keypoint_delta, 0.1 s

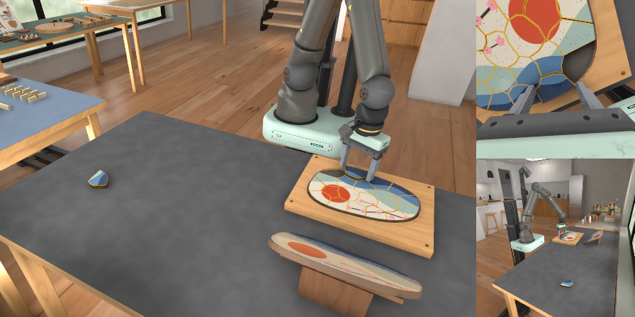R 331 516 723, 0 100 0, -63 0 78, 74. Base. Camera 1339, 1 56 83, 100 -1 0

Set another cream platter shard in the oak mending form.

R499502499495500508507500493
